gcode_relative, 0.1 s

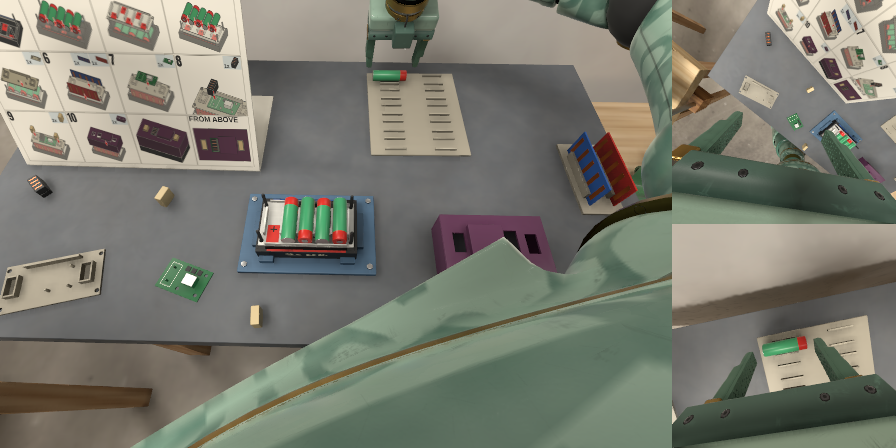R 580 -413 56, 22 -13 -97, -48 -88 0, 80. L 492 174 318, 0 0 -100, 0 -100 0, 110. Base. Head -29 62. Camera 116 -31 473, 41 -23 -88, -48 -88 0

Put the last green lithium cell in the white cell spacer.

T1 G91 G1 X0.2 Y0.1 Z-7.9 A0.0 B0.0 C-0.2 S80.1
